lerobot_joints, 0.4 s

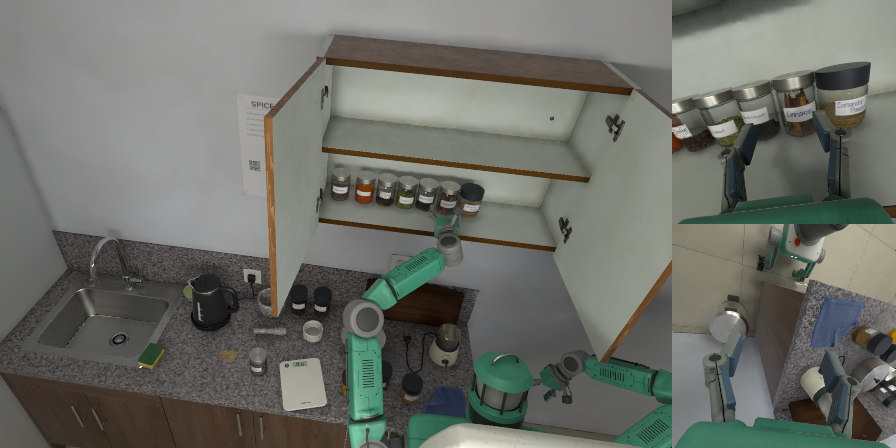R joints 149 50 20 123 -49 -46 33, 401 -297 1057, 0 33 -94, 0 94 33, 90. L joints 139 15 75 68 56 55 70, 691 119 1611, 100 0 0, 0 -100 1, 68. Torso joints 381. Base. Camera -565 401 2448, 80 5 -60, 11 -99 6
{"right_j1.pos": 149.4, "right_j2.pos": 49.9, "right_j3.pos": 19.8, "right_j4.pos": 123.4, "right_j5.pos": -48.6, "right_j6.pos": -46.3, "right_j7.pos": 32.8, "right_grip.pos": 78, "left_j1.pos": 139.1, "left_j2.pos": 15.0, "left_j3.pos": 74.6, "left_j4.pos": 68.5, "left_j5.pos": 56.0, "left_j6.pos": 55.3, "left_j7.pos": 70.5, "left_grip.pos": 58, "t1.pos": 381.3, "forward.pos": 0.0, "left.pos": 0.0, "turn_left.pos": 0.0}

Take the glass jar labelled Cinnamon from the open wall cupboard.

{"right_j1.pos": 149.5, "right_j2.pos": 50.6, "right_j3.pos": 19.5, "right_j4.pos": 123.2, "right_j5.pos": -48.8, "right_j6.pos": -46.6, "right_j7.pos": 32.2, "right_grip.pos": 78, "left_j1.pos": 139.1, "left_j2.pos": 14.2, "left_j3.pos": 74.6, "left_j4.pos": 67.9, "left_j5.pos": 56.1, "left_j6.pos": 55.5, "left_j7.pos": 70.4, "left_grip.pos": 58, "t1.pos": 381.3, "forward.pos": 0.0, "left.pos": -4.9, "turn_left.pos": 0.0}
